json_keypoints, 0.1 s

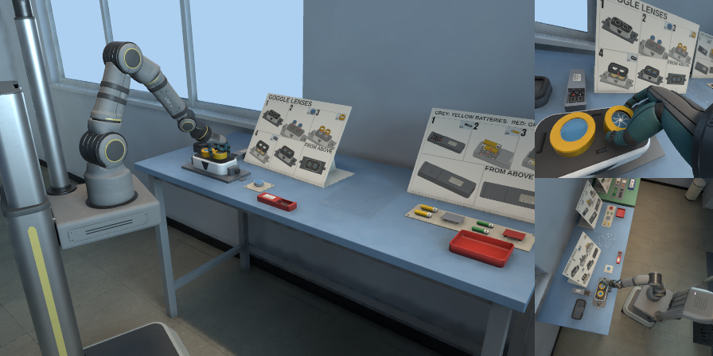R 497 177 84, 19 46 -87, 92 -39 0, 29, tips 13 12 105, 13 70 105, 5 37 54. Base. Camera -140 -1248 586, 48 80 -37, 85 -52 -2
{"arm": {"points": [474.1, 122.2, 188.5, 474.6, 186.5, 84.2, 520.1, 167.4, 84.3], "thumb": [13.1, 11.6, 104.6], "index": [12.8, 70.5, 105.3], "middle": [5.1, 36.6, 54.3]}, "base": [0.0, 0.0, 0.000]}

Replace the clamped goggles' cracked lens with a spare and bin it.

{"arm": {"points": [473.3, 122.0, 209.1, 480.6, 183.5, 104.9, 512.1, 170.3, 105.0], "thumb": [14.9, 41.0, 96.6], "index": [15.9, 39.0, 97.4], "middle": [5.1, 37.6, 53.3]}, "base": [0.2, 0.0, 0.000]}
